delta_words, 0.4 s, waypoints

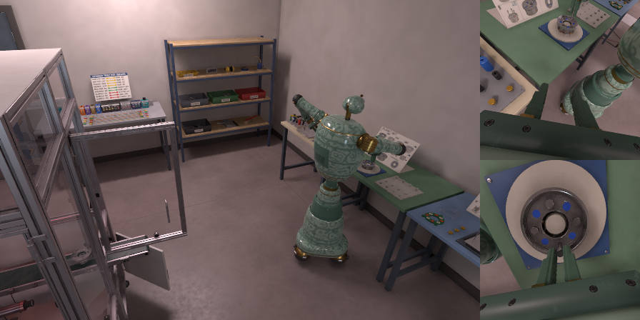R 1175 1249 2211, 0 100 0, 93 0 37, 12. L 765 1119 2535, 62 65 -45, -59 0 -81, 40. Base. Camera 2198, 0 49 87, 100 0 0

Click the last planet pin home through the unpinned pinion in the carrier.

R down 17 near 1 tipaway 0 close 12 L right 0 B500500500
